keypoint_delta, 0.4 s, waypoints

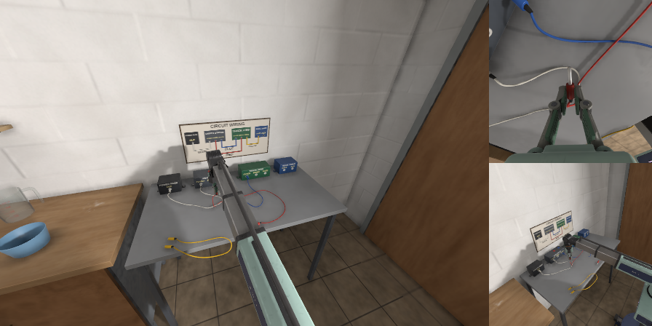R -156 608 749, 0 100 1, 88 0 -47, 13. Base. Camera 1519, 0 49 87, 100 0 0

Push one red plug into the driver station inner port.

R479504534507500487490500519 B500500500
